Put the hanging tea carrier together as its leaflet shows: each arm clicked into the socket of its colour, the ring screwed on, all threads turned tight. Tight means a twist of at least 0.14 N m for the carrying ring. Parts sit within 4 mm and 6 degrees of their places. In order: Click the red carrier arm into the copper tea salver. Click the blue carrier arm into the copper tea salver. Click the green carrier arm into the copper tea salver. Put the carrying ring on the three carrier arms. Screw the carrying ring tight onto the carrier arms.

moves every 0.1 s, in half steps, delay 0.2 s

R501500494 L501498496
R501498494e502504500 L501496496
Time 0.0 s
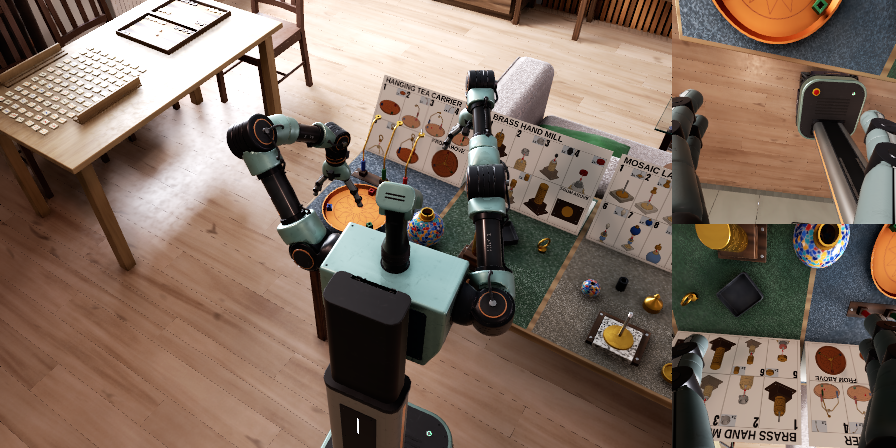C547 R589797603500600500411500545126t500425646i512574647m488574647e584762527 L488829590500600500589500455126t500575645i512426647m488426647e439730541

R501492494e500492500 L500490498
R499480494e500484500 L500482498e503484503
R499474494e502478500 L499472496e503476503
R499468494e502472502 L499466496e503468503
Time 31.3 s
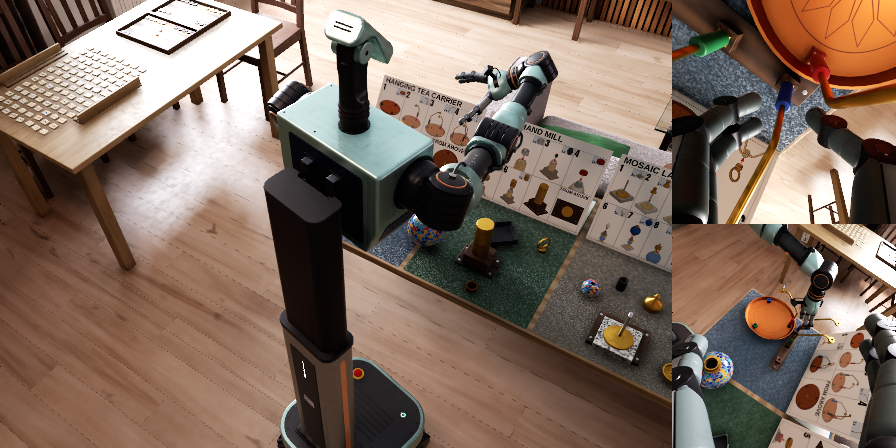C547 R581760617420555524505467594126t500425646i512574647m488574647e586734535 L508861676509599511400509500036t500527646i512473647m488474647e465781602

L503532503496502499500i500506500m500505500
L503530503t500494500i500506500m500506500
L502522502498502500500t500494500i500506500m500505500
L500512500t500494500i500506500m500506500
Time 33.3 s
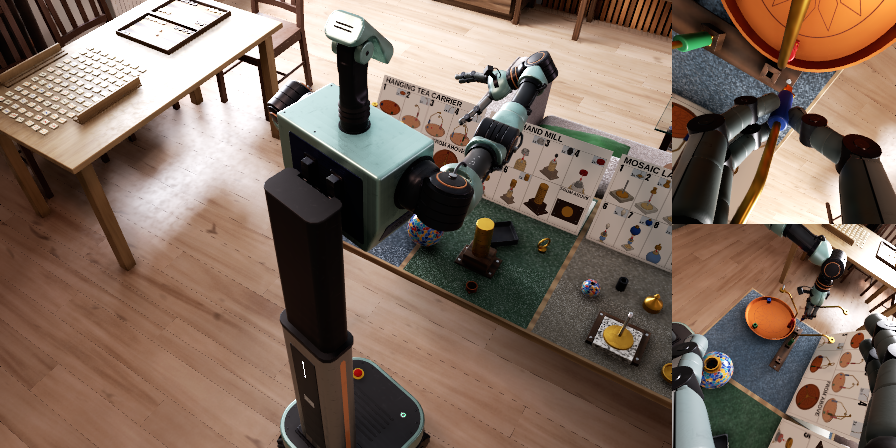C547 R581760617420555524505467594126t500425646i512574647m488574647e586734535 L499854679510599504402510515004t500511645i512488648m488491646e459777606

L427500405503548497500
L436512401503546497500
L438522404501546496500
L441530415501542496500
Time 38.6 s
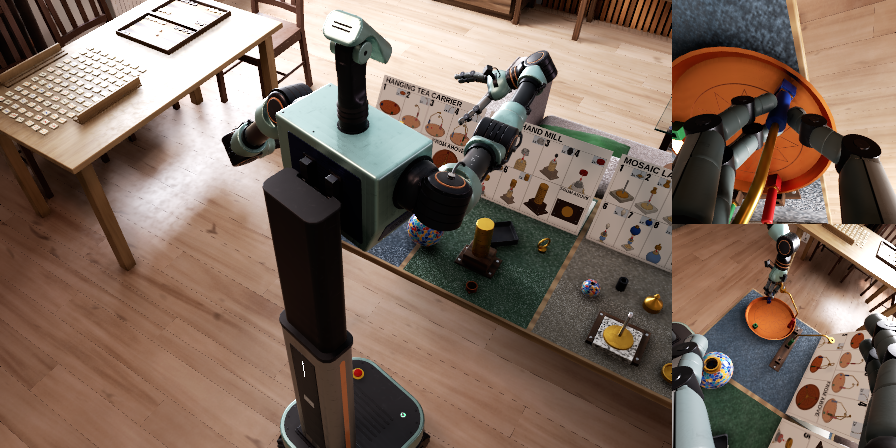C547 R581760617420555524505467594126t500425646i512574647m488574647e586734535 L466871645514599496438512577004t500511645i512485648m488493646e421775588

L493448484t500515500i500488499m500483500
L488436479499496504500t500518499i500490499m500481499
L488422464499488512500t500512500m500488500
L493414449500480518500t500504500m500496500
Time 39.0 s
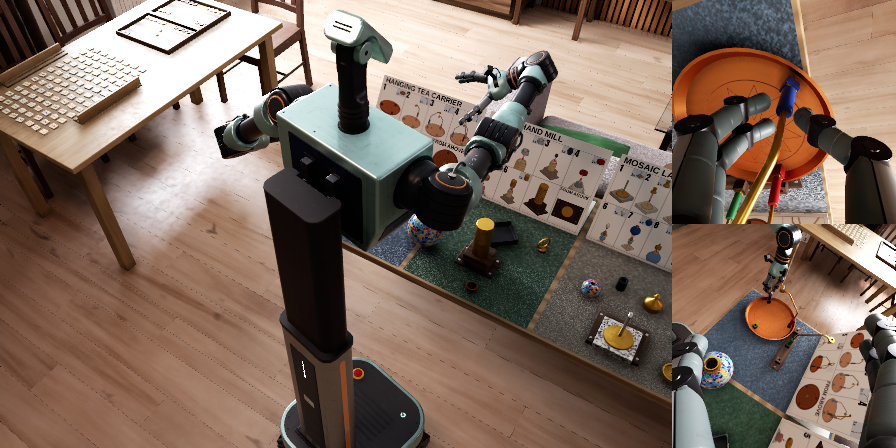C547 R581760617420555524505467594126t500425646i512574647m488574647e586734535 L466862643513599496437512577023t500520645i512479647m488482646e415770589

L514410446502478519500t500499501m500500501
L541414454504478517500
L563416465505478515500
L577422477506480510500
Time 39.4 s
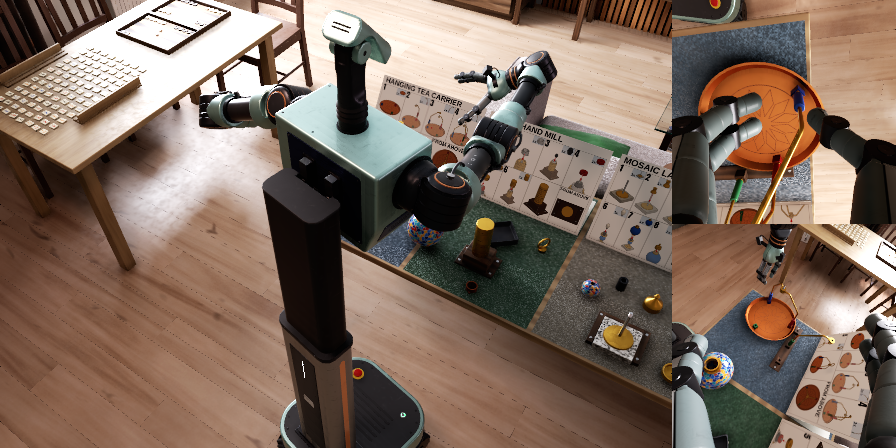C547 R581760617420555524505467594126t500425646i512574647m488574647e586734535 L467844633501600499426502567037t500528645i512474647m488473646e406750597

L586430485507482506500
L592438492507482504500
L597454499508482500500
L607468508509482496500
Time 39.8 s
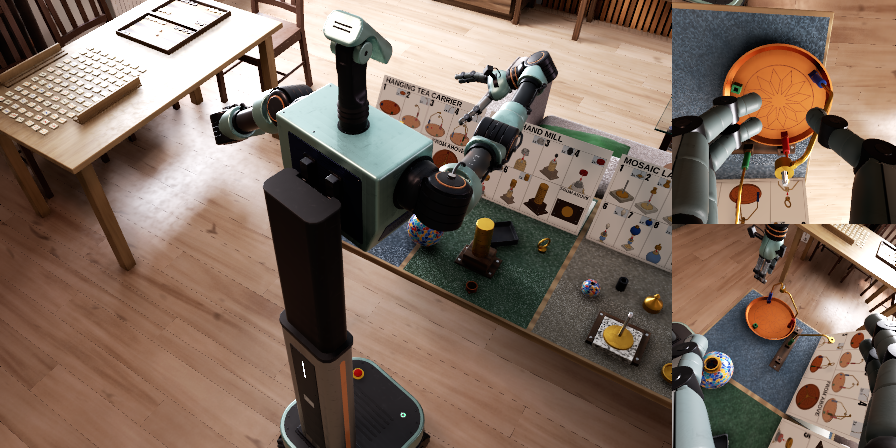C547 R581760617420555524505467594126t500425646i512574647m488574647e586734535 L484829630494600503417493556037t500527646i512474647m488474647e413762595

L606492520506482491500
L600516529504484491500
L589540541502486490500
L576556546500488490500
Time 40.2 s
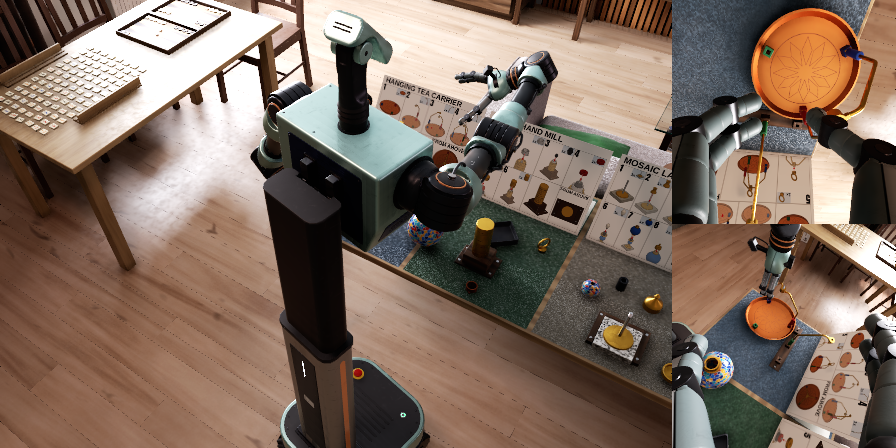C547 R581760617420555524505467594126t500425646i512574647m488574647e586734535 L506824633498600507410495543037t500527646i512474647m488474647e441786586

L564566553500490490500
L554574560498492491500
L539578564498492491500
L525578569498490489500
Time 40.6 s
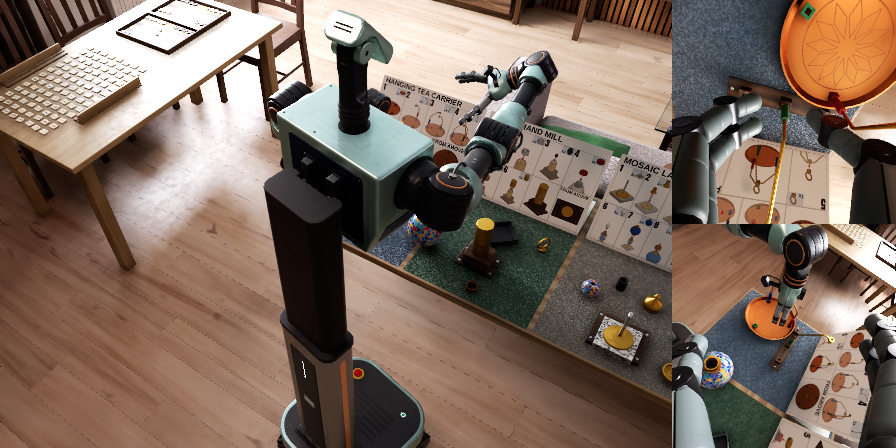C547 R581760617420555524505467594126t500425646i512574647m488574647e586734535 L522837644503600506406501535037t500527646i512474647m488474647e462791585

L510576572498488489500
L495568567500488492500
L490554545499492494500
L491536523501496496500
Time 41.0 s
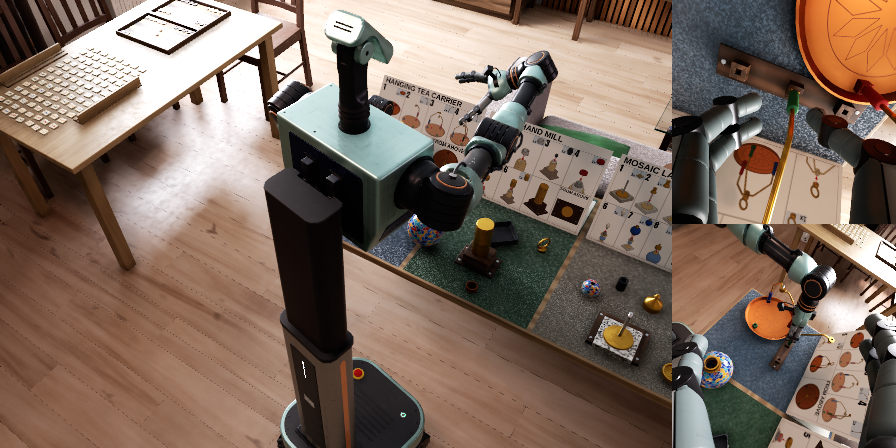C547 R581760617420555524505467594126t500425646i512574647m488574647e586734535 L528854659509600503404507528037t500527646i512474647m488474647e473786593

L494516507
hold
L498498498
hold
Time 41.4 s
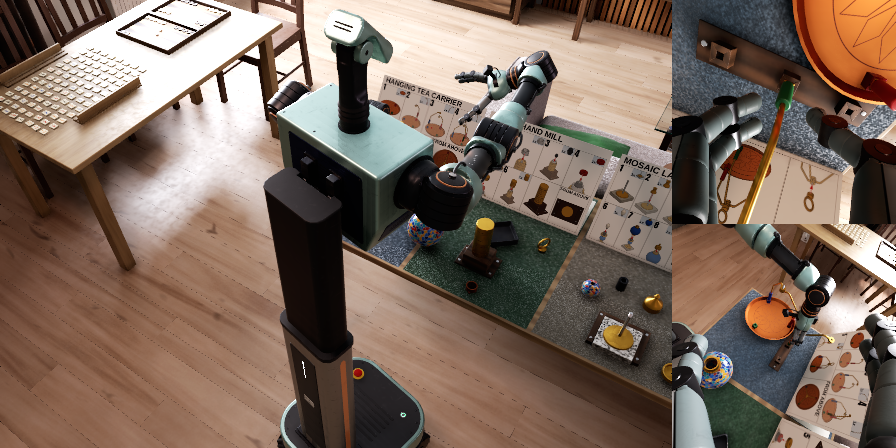C547 R581760617420555524505467594126t500425646i512574647m488574647e586734535 L527861664511599503404510525037t500527646i512474647m488474647e476783598

L498500498t500495500i500504500m500504500
L500512498t500494500i500505500m500505500
L502526498498502502500t500494500i500505500m500505500
L502532500495502503500t500494500i500505500m500505500
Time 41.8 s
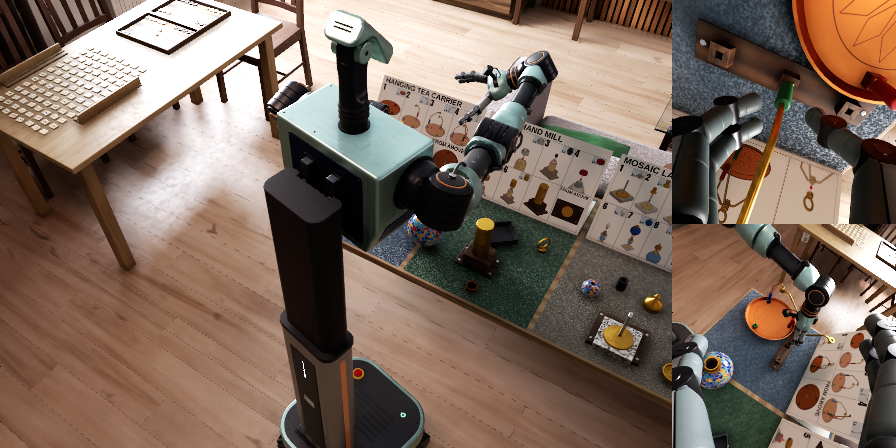C547 R581760617420555524505467594126t500425646i512574647m488574647e586734535 L527861665511599504404510525033t500525646i512475647m488475647e476783598

L502528500t500494500i500505500m500505500
L502520498498502502500t500494500i500505500m500505500
L500512498t500494500i500505500m500505500
L498504498t500494500i500505500m500505500
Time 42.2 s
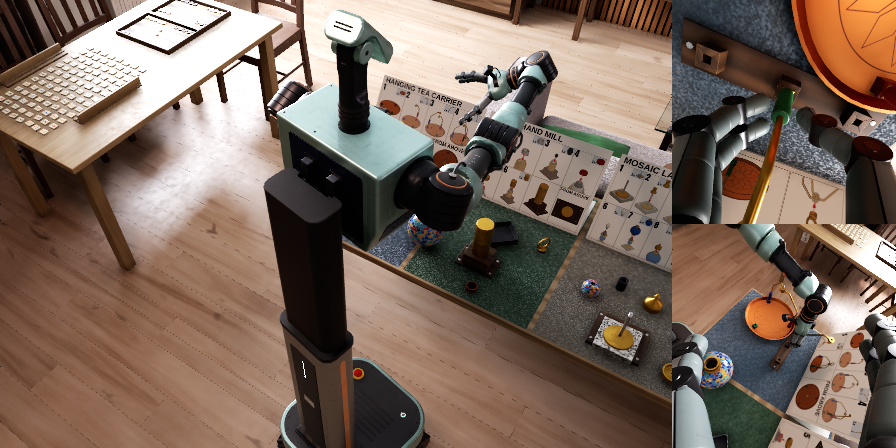C547 R581760617420555524505467594126t500425646i512574647m488574647e586734535 L527869665510600501404509526020t500518646i512481647m488481647e482779601

Lt500494500i500505500m500505500
Lt500499500i500505500m500505500
Li500501500m500505500
Lm500505500
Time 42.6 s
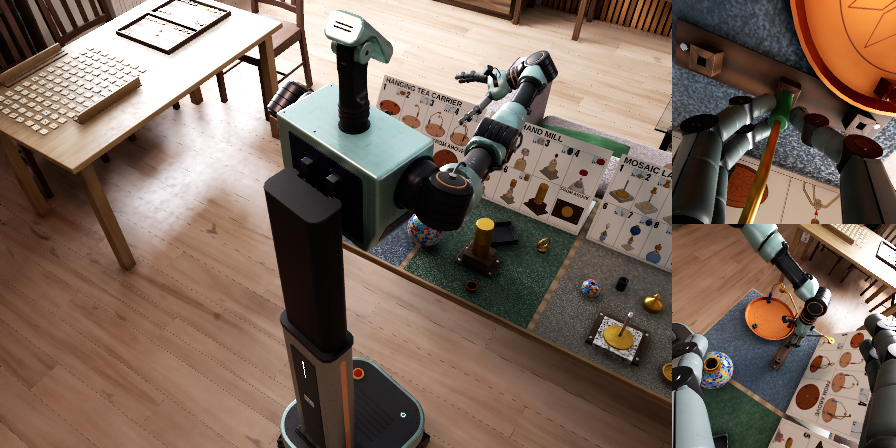C547 R581760617420555524505467594126t500425646i512574647m488574647e586734535 L527870665509600500404509527009t500512646i512485647m488486647e485777603

L501496496m500505500
L501494496m500506499
L499482496t500495498i500503499m500502499
L499466494500498500500t500489495i500508497m500505497
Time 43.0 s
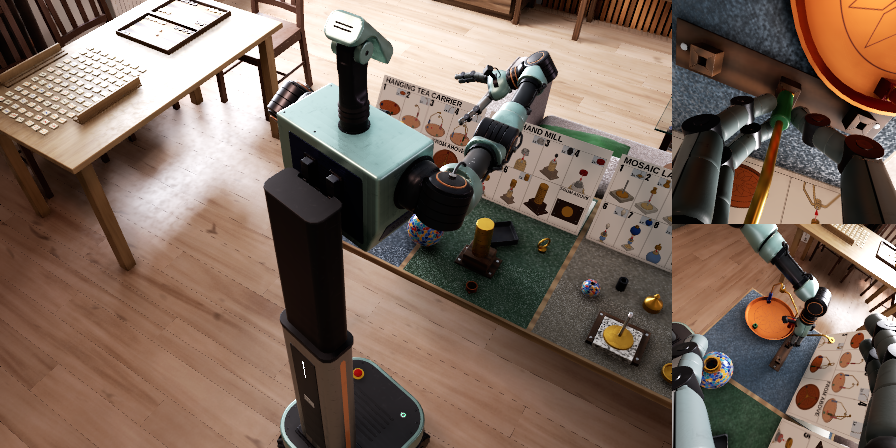C547 R581760617420555524505467594126t500425646i512574647m488574647e586734535 L527870665509600500404509527008t500514646i512486647m488491647e485777603

L493452486500490502500t500484493i500512495m500507496
L485446474502478502500t500488495
L476458453502462500500t500488495i500513495
L466472435502446500500t500487494i500514494
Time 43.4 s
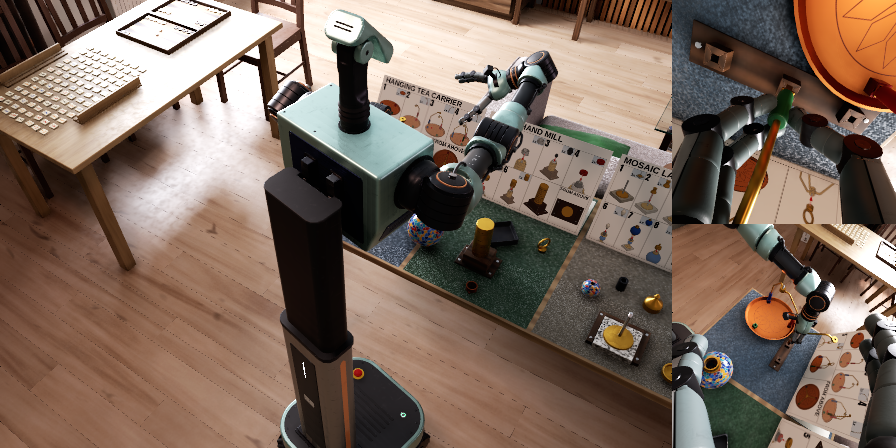C547 R581760617420555524505467594126t500425646i512574647m488574647e586734535 L527863664508600501403508522003t500510645i512486647m488495645e480780600

L459482421502434500500t500486493i500515494m500506498
L456486416504426501500t500485492i500516493m500507497
L454492412504422499500
L453494409505422497500t500485493i500517493
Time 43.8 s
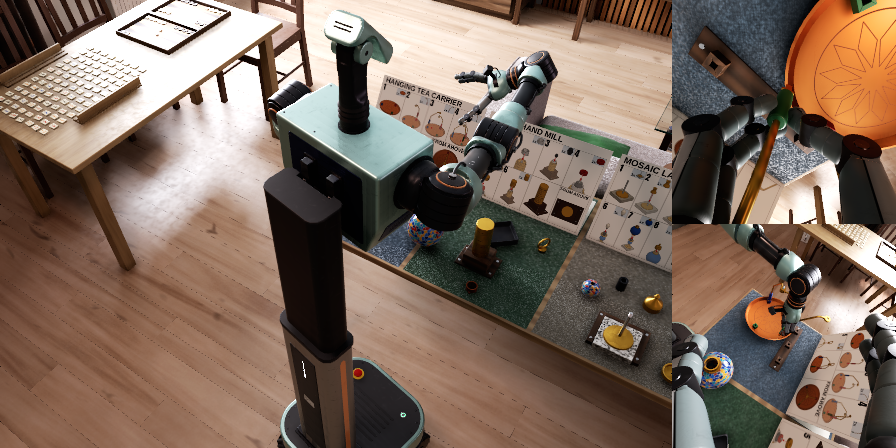C547 R581760617420555524505467594126t500425646i512574647m488574647e586734535 L519857650506600506402508480002t500510645i512486647m488496645e465790588

L456500414505426497500
L461506421505432495500m500504498
L470514442505448497500
L483520465502470498500
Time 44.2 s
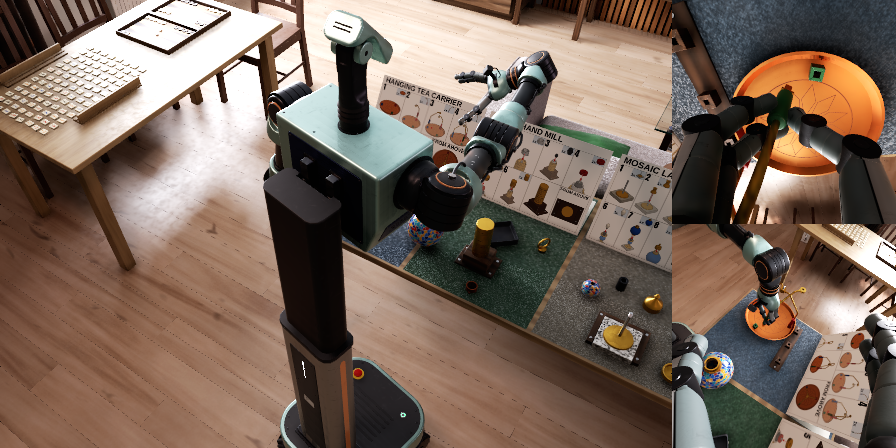C547 R581760617420555524505467594126t500425646i512574647m488574647e586734535 L509857632503599513429511431001t500510645i512486647m488497644e451794571

L495516487500488498500
L499508496t500490496i500513495m500500501
hold
hold
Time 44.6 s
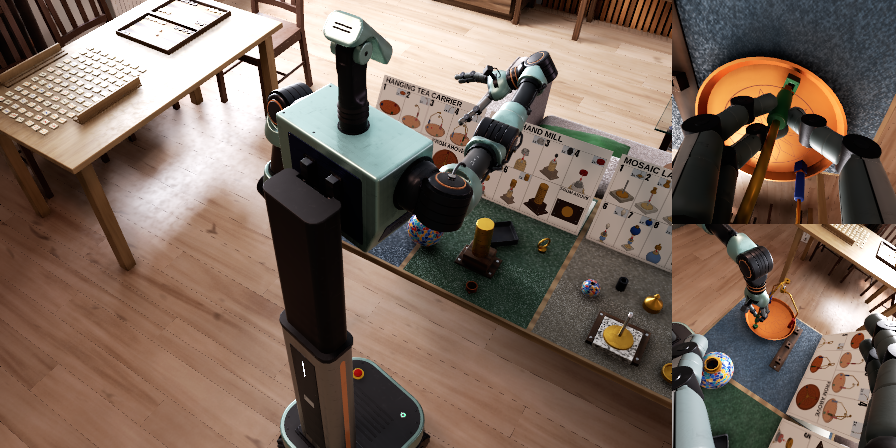C547 R581760617420555524505467594126t500425646i512574647m488574647e586734535 L506861625502599515444514418001t500510645i512486647m488497644e446795563

L499498496m500501499
L495506497
L490514498502500500500
L490514500
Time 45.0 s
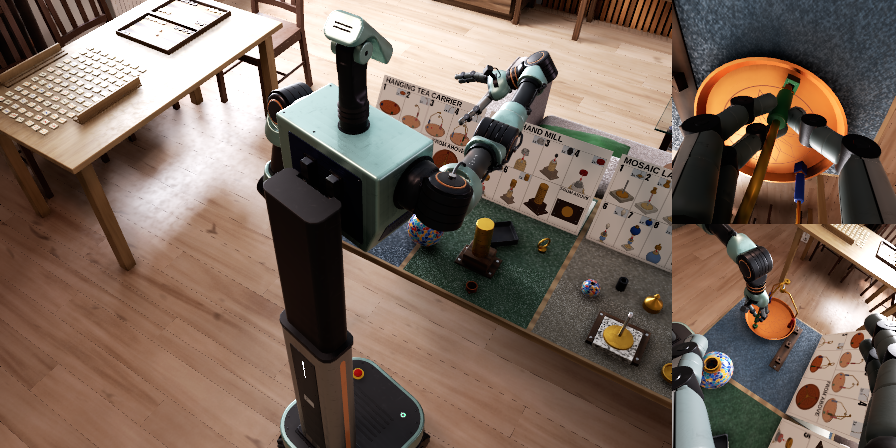C547 R581760617420555524505467594126t500425646i512574647m488574647e586734535 L506861625502599515444514418002t500510645i512486647m488496645e446795563

L494510501
L498504500
hold
hold
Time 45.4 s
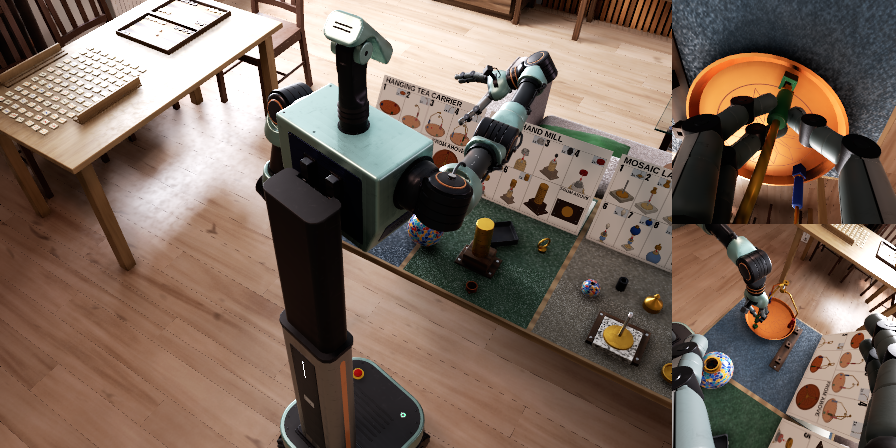C547 R581760617420555524505467594126t500425646i512574647m488574647e586734535 L504864626502599516444514418002t500510645i512486647m488496645e446795563

hold
L499498496502498498500
L501500496
L500504498i500514494m500500501
L500506498
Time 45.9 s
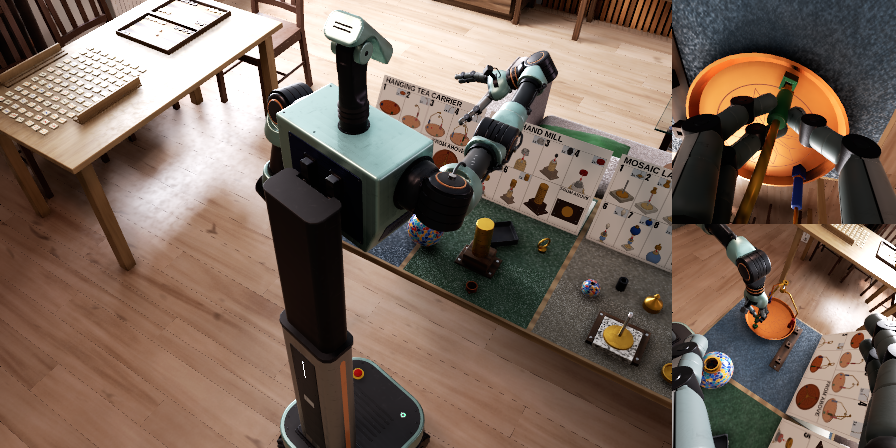C547 R581760617420555524505467594126t500425646i512574647m488574647e586734535 L504865626502599517445515418002t500510645i512486647m488496645e445795562

L500508498
L498510498
L498512498
L498510498
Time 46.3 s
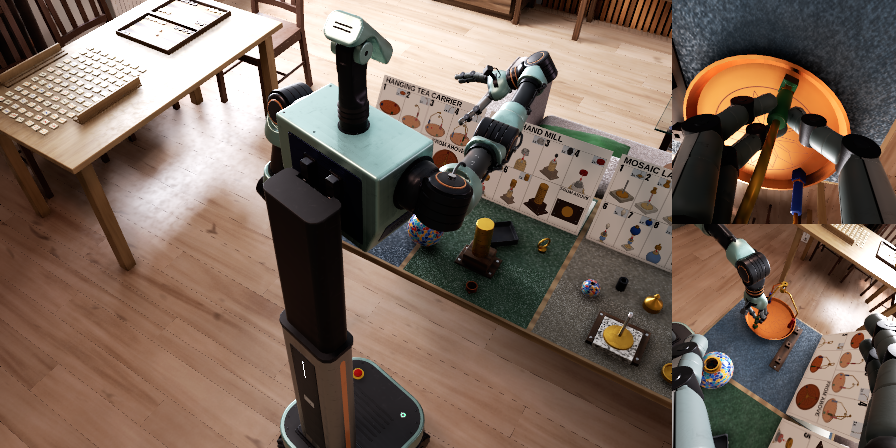C547 R581760617420555524505467594126t500425646i512574647m488574647e586734535 L505867626502599517445515418002t500510645i512486647m488496646e446795562

hold
L498500498
hold
hold
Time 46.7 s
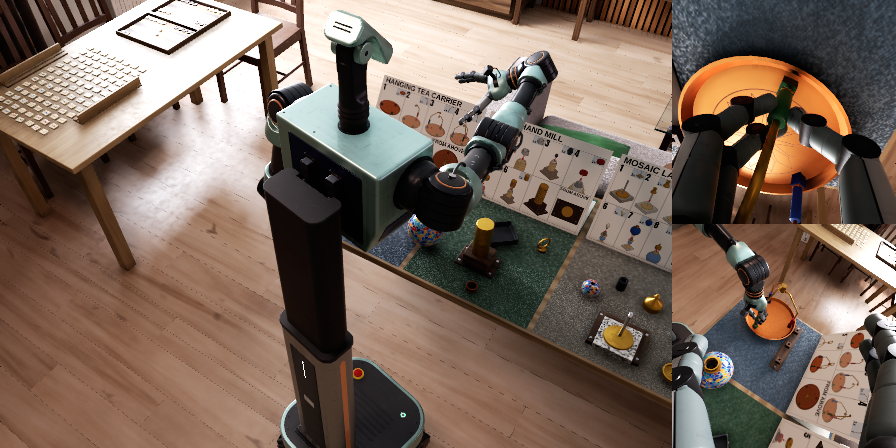C547 R581760617420555524505467594126t500425646i512574647m488574647e586734535 L504869626502599517445515418002t500510645i512486647m488496646e447795562

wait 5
L498506498t500487494i500516493m500502499
L498512498i500517493
L500516498
L498518498t500485492i500518491m500503498
L498522498t500483492i500520491m500505498
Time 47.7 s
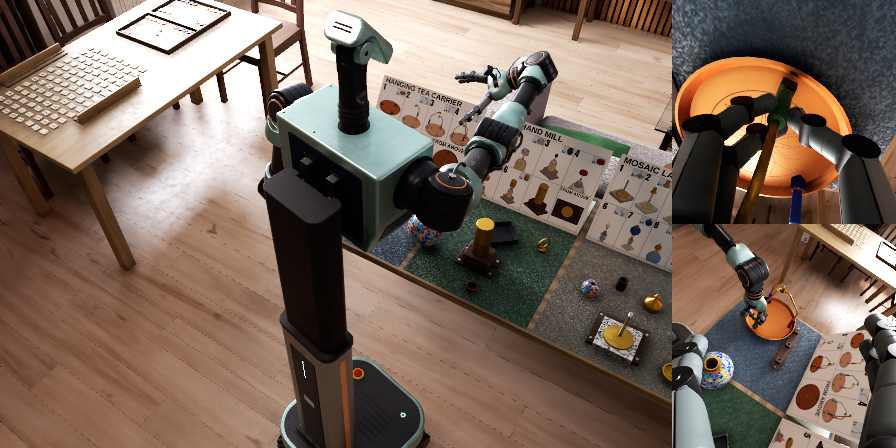C547 R581760617420555524505467594126t500425646i512574647m488574647e586734535 L504870626502599517445515418001t500510645i512486647m488496645e447795562

L498526500t500482491i500522490m500506497
Li500518493m500511494
Lt500482491
L496510499
